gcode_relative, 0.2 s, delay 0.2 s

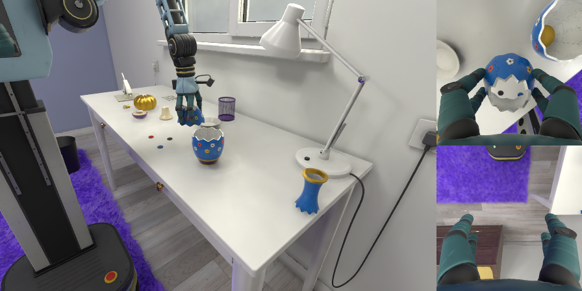R 554 26 366, 0 0 -100, 0 100 0, 112, tips 19 -66 131, 19 66 131, -19 66 131, -19 -66 131. L 206 491 116, 6 5 -100, 64 -77 -1, 73, tips 19 45 131, 19 -45 131, -19 -46 131, -19 46 132. Camera 817 103 371, -68 57 -46, 64 77 2

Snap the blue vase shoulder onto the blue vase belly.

T1 G91 G1 X0.0 Y0.1 Z0.0
T2 G91 G1 X38.5 Y-5.6 Z9.7 A0.5 B0.1 C0.7 S58.6
